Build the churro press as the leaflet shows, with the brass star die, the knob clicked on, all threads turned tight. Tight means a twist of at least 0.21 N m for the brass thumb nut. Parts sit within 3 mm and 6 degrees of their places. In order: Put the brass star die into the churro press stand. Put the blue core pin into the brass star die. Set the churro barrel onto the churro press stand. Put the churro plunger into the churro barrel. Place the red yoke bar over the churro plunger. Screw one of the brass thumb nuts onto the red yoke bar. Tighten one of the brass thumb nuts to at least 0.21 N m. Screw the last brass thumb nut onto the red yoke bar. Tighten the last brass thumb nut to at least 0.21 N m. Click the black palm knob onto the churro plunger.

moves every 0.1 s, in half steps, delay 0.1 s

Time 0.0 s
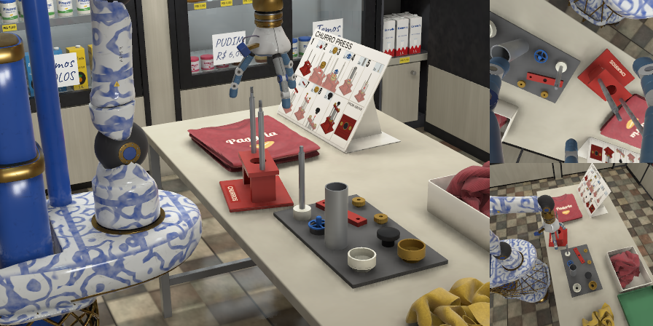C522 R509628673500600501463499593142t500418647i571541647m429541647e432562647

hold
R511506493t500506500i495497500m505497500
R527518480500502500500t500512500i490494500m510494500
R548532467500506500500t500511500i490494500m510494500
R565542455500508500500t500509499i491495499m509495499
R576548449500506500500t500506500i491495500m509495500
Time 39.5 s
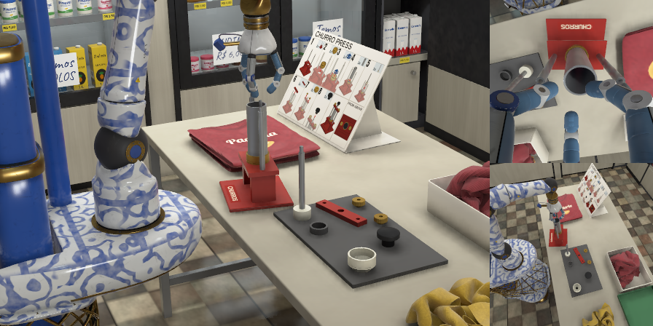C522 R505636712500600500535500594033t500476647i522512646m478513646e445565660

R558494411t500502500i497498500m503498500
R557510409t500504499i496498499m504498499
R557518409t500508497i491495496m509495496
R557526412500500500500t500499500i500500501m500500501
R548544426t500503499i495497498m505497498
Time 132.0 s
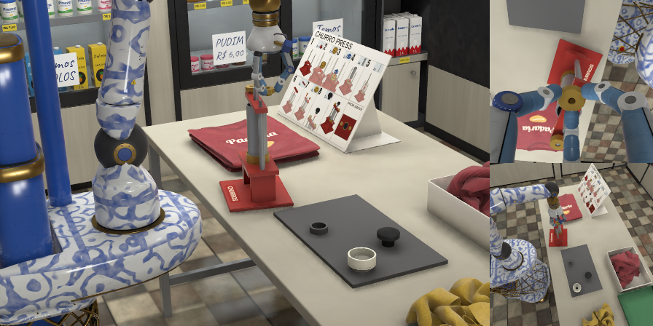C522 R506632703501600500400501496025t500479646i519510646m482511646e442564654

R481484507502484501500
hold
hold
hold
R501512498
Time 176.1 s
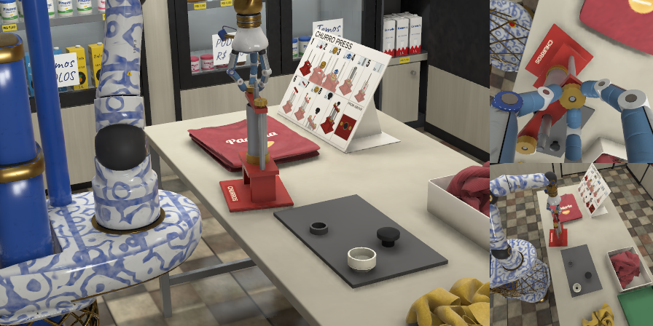C522 R499641733500600501595500531028t500478646i522508646m484513646e434571684

Rt500499500i501501500m499500500
Rt500498500i502501500m499501500
Rt500497500i502501500m498501500
Ri501501500m498501499
Rt500499500m499500499
Ri500501500m497500500
Rt500499500i500502500
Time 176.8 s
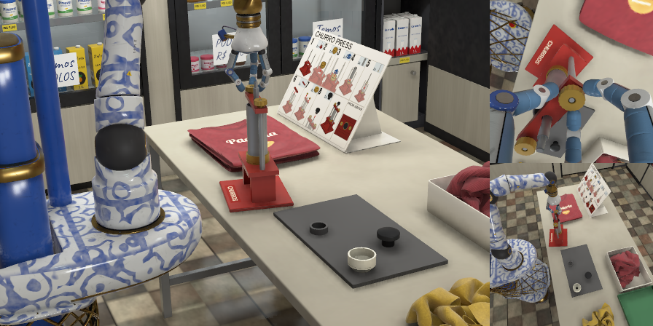C522 R499641733500600501595500531034t500475646i524510646m481514646e434571684

Ri500502500m497499500
Rt500498500i500502500m498499500
Ri500502500
hold
R500488500t500494500i505504500m494503500
R500466500500498500500t500488500i510506500m489506500
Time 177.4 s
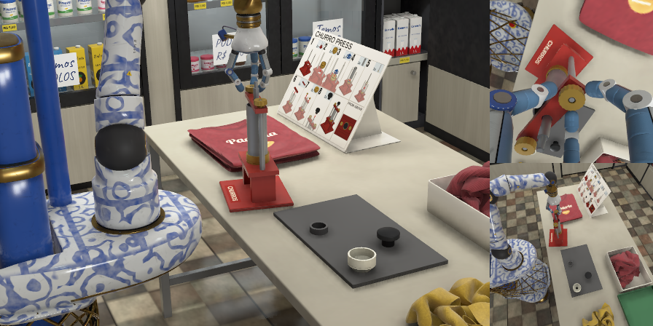C522 R499640733500600501595500531039t500472646i524514646m477514646e434571684

R504442495500496500500e501498496
R509420489500492500500
R523432472500490500500
R546468445499490502500
R557506428499490502500
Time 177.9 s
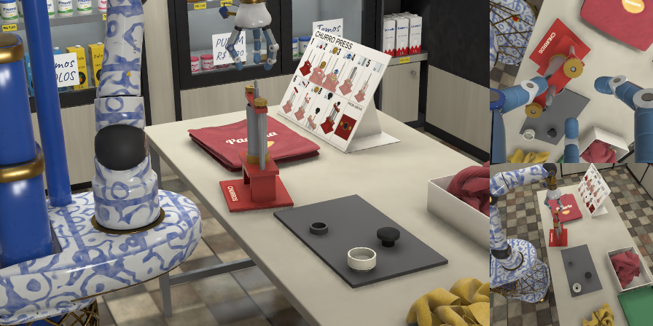C522 R505625726500600501593500537061t500461646i533519646m467519646e437570681

R560532425500492500500
R558544423498492499500
R560546425498492499500e523502501
R560546425500492500500e526506506
R560546425500492500500
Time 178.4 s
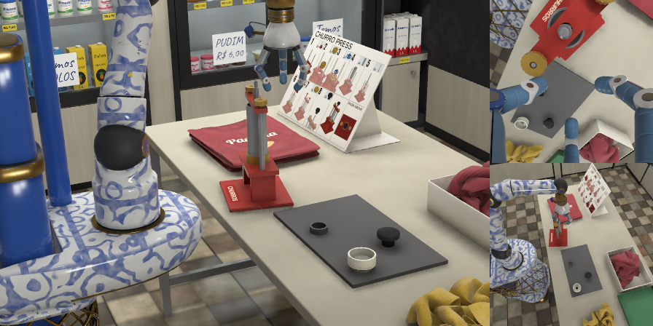C522 R521636705499600501589500545061t500461646i533519646m467519646e444570679

R560548425498494499500
R558548426498494499500
R557548425498492499500
R558548423498492499500
R558548426500492497500e555524506
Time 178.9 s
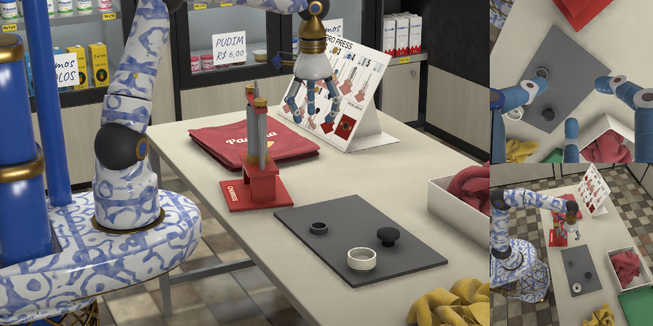C522 R536650685499600501586500551061t500461646i533519646m467519646e457574680

R558548426500492497500e559528504
R558546426500494500500
R558548426500494500500
R558548426500492497500
R558546426500492497500
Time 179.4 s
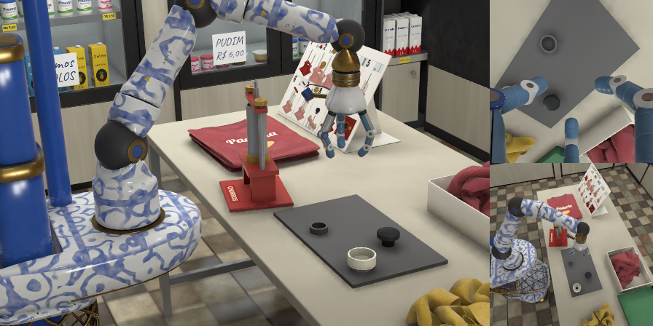C522 R553663665499600501582500557061t500461646i533519646m467519646e475583678

R558548426501494498500
R558550426501494498500e567548475
R555550431500492497500e563550474
R551556438498492499500
R538554454498494499500
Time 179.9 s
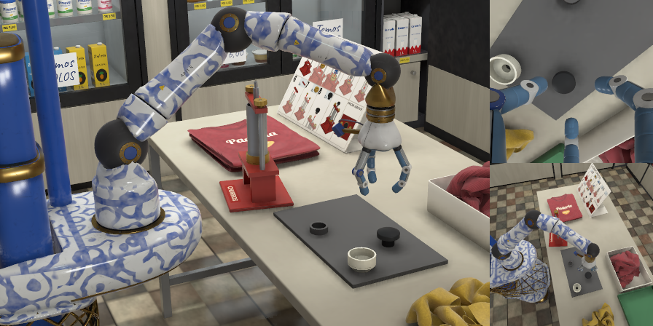C522 R568677645499600501578500563061t500461646i533519646m467519646e493596670

R522548474500496497500
R509532489500496497500
R503514497
hold
hold
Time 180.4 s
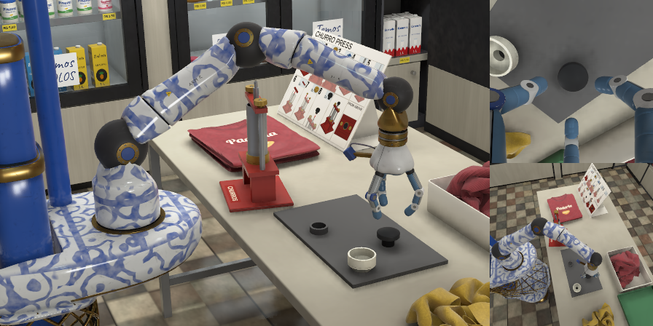C522 R571684641500600500576500565061t500461646i533519646m467519646e497600667

hold
R499520502
R497542503
R497554503
R499554502
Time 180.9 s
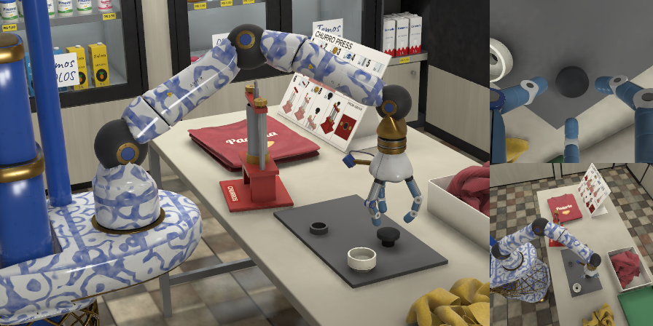C522 R571692642500600500576500565061t500461646i533519646m467519646e499603668

R499542502
R500530500
R500516500
hold
hold
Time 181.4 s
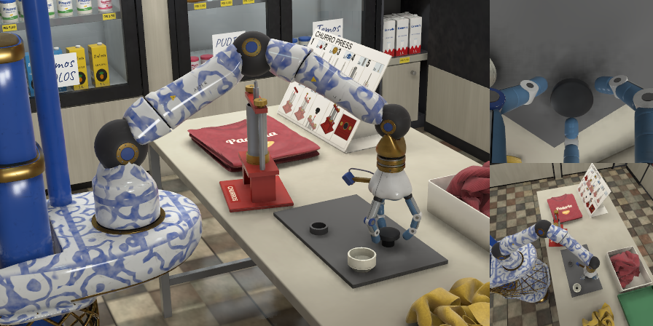C522 R571699642500600500576500565061t500461646i533519646m467519646e500606668

Rt500502500i498499500m502499500
Rt500504500i496498500m503498500
hold
Rt500504500i496498500m503498500
Rt500504500i496498500m503498500
Ri496498500m503498500
Rt500504500i496498500m503498500
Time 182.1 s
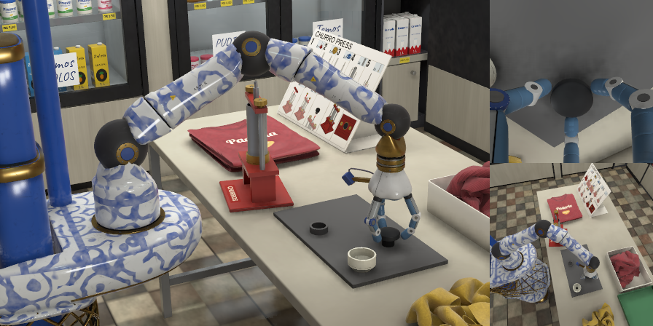C522 R571699642500600500576500565049t500467646i528516646m471517646e500606668

Ri496498500m503498500
Rt500504500i501500500m503498500
Rt500508497i488493495m511494496
Rt500518493i476486488m523487489
Rt500525488i467481480m532482481
Rm531482482
hold
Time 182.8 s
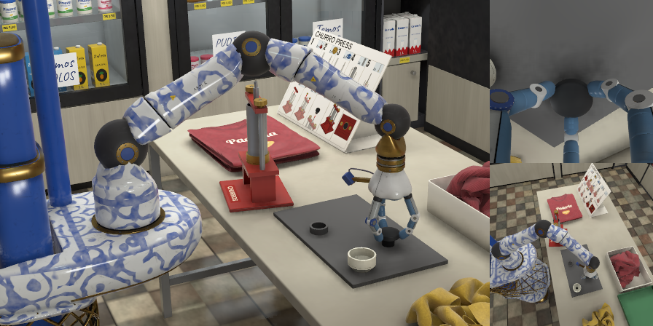C522 R571699642500600500576500565041t500471645i525514646m474514645e500606668

hold
R499478502500498500500
R495454506500496500500
R482436519500492500500e472462515
R469426534500488500500e457452524
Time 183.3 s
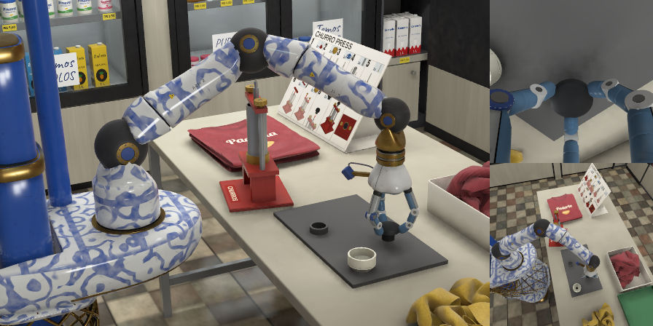C522 R570692643500600500575499566041t500472645i525515646m474514645e497601669

R456428550500488500500e444444527
R446434559500488500500e437442529
R442438564499488502500
R442438564500490503500
R442440564500490503500
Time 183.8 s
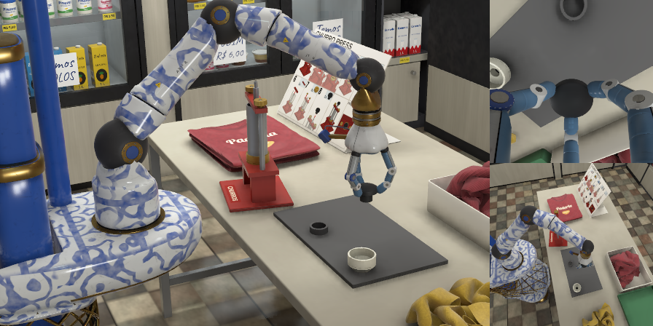C522 R556674658501600500567499574041t500472645i524515646m474514645e479585676

R442440564499488502500
R441438565499488502500i469481481m531484482
R442438564500488503500
R442440564500488503500
R442438564499490502500e438472493
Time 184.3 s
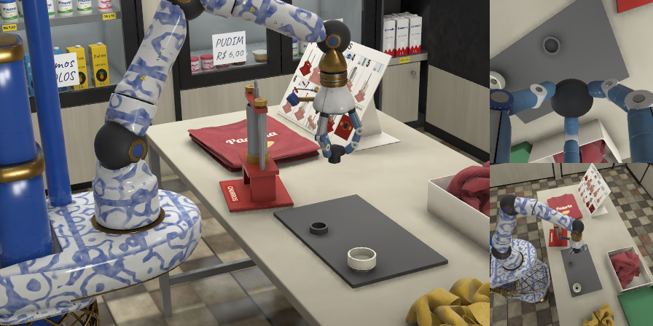C522 R541658675501600501558499581041t500472645i525514646m475515645e460573676

R442438564499490502500
R442440567502488501500
R442440564502488501500
R441438565499488502500
R441440565499490502500
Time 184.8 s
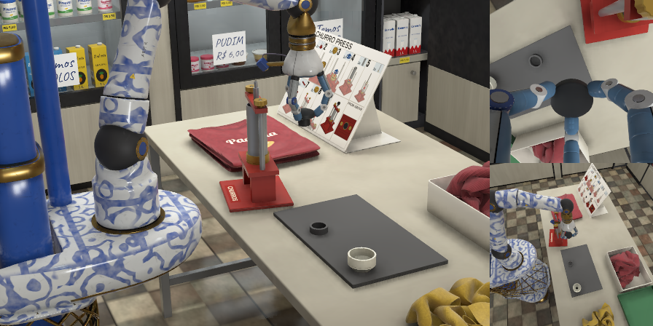C522 R525642692501600501549499587041t500472645i525514646m475515645e446567670

R442440564500490503500
R442440564502488501500
R444440565500488500500
R443442562499490502500
R447448558500490503500
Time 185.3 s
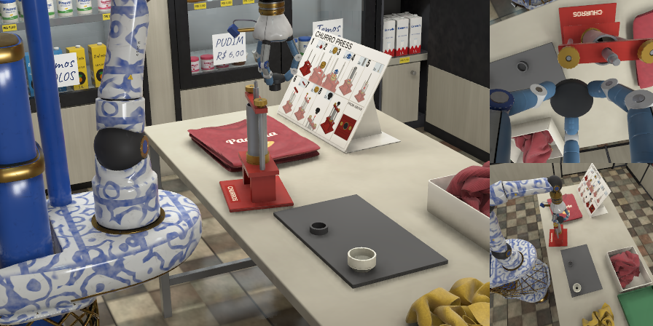C522 R509625710501600500540499592041t500472645i525514646m475515645e440565666

R461460543502492501500
R474474528502494501500
R487486515
hold
hold
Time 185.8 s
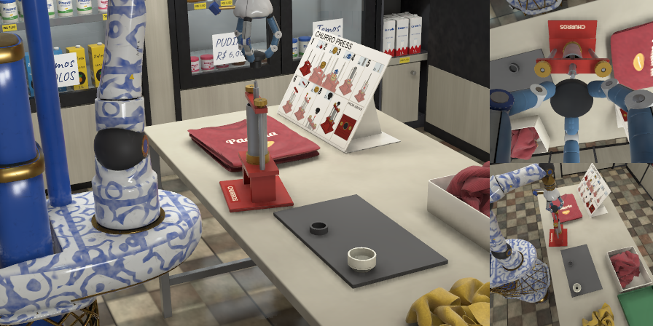C522 R501617718500600501535499594041t500472645i525514646m475515645e439565667

hold
R500518500
R500536500
R500538500
R500532500
